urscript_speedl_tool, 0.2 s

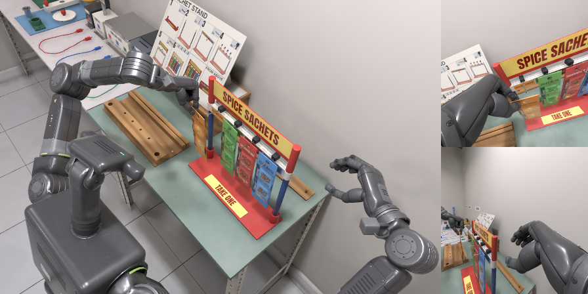R 289 609 454, -50 61 61, 28 -56 78, 36, tips 15 21 124, 21 72 125, 4 72 125, -12 73 122, -27 75 109. L -46 690 750, 29 95 -14, -70 11 -70, 0, tips 15 -39 125, 17 -52 126, 6 -44 65, -10 -41 59, -22 -41 53. Base. Camera 1003, 4 75 66, 100 -5 0

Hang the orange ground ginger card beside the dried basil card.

speedl(in_tool([0.002, 0.000, 0.000, 0.00, 0.00, 0.00]), a=5) # right
rq_move(160) # right
set_thumb([0.000, 0.000, 0.000]) # right
set_index([0.000, 0.000, 0.000]) # right
set_middle([0.000, 0.000, 0.000]) # right
set_ring([0.000, 0.000, 0.000]) # right
set_little([0.000, 0.000, 0.000]) # right
speedl(in_tool([0.036, -0.022, 0.011, 0.00, 0.00, 0.00]), a=5) # left
rq_move(255) # left
set_thumb([0.000, 0.000, 0.000]) # left
set_index([0.000, 0.000, 0.000]) # left
set_middle([0.000, 0.000, 0.000]) # left
set_ring([0.000, 0.000, 0.000]) # left
set_little([0.000, 0.000, 0.000]) # left
set_base([0.000, 0.000, 0.00])
